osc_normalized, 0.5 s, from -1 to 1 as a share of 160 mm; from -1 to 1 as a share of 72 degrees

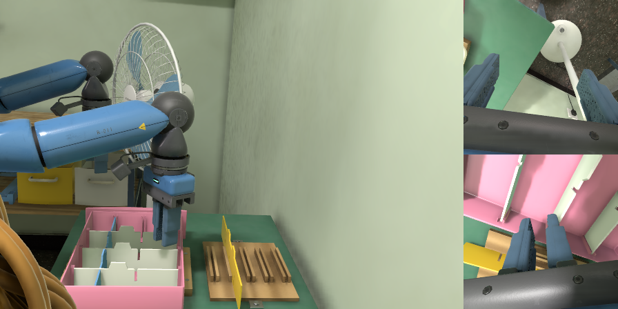R 388 -242 91, -1 -1 -100, -23 97 0, 18. L 341 120 129, 0 0 -100, 0 100 0, 94. Base. Camera 110 -971 457, 47 85 -26, 88 -46 8

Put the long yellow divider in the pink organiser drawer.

[0.566, 0.111, 0.000, 0.004, 0.001, 0.475, 0.60, 0.000, 0.000, 0.000, 0.000, 0.000, 0.000, -1.00, 0.000, 0.000, 0.000]
